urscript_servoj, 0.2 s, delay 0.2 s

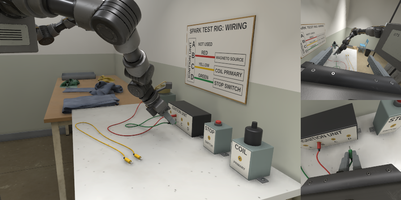R joints 55 71 -98 102 -13 -44 -62, 502 -531 74, 59 -25 -76, -40 -92 -1, 11. L joints 69 35 -48 96 -55 46 -120, 494 58 493, -33 -94 -9, -94 34 -5, 110. Torso joints 898. Base. Camera -163 -1102 383, 67 70 -25, 72 -69 0
servoj([0.9517, 1.2426, -1.7146, 1.7831, -0.2265, -0.7751, -1.0840]) # right
rq_move(230) # right
servoj([1.1989, 0.6097, -0.8361, 1.6825, -0.9576, 0.8085, -2.0904]) # left
rq_move(0) # left
set_torso([0.898])
set_base([0.000, 0.000, 0.0000])

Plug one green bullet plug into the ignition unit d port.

servoj([0.9485, 1.1859, -1.7000, 1.6591, -0.2417, -0.7122, -1.0705]) # right
rq_move(255) # right
servoj([1.1987, 0.6094, -0.8356, 1.6835, -0.9574, 0.8082, -2.0896]) # left
set_base([0.000, 0.000, 0.0003])
